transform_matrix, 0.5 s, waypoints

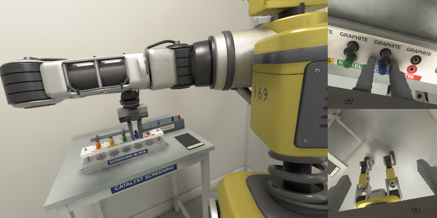R 384 -126 369, 0 0 -100, 0 -100 0, 110. L 201 427 92, 0 0 -100, 53 -85 0, 24. Base. Camera -318 195 346, 94 19 -27, 17 -98 -11
right matrix: 1.000 -0.001 0.000 0.384 -0.001 -1.000 0.000 -0.126 0.000 0.000 -1.000 0.369; gripper: 0.110
left matrix: 0.846 0.533 0.000 0.201 0.533 -0.846 -0.001 0.427 -0.001 0.001 -1.000 0.092; gripper: 0.024
base: 0.000 0.000 0.000

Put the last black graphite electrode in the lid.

right matrix: 1.000 -0.001 0.000 0.384 -0.001 -1.000 0.001 -0.126 0.000 -0.001 -1.000 0.369
left matrix: 0.847 0.532 0.000 0.218 0.532 -0.847 -0.001 0.418 0.000 0.001 -1.000 0.130
